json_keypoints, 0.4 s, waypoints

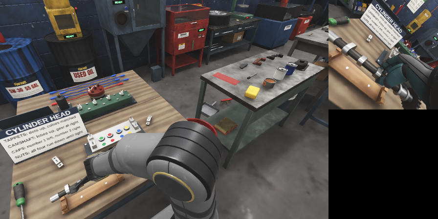R 409 167 105, 0 8 -100, 100 1 0, 14, tips 12 26 104, 20 55 106, 5 51 105. Base. Camera 11 114 696, 64 -41 -65, -54 -84 0
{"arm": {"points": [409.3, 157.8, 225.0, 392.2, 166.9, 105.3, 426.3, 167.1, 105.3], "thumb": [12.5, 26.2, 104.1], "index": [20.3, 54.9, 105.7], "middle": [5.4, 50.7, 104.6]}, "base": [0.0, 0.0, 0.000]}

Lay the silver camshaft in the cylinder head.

{"arm": {"points": [485.1, 37.0, 296.8, 474.8, 47.5, 177.3, 494.9, 47.6, 177.3], "thumb": [17.1, 51.9, 93.1], "index": [17.8, 38.8, 99.7], "middle": [5.0, 41.0, 99.8]}, "base": [0.1, 0.2, 0.000]}
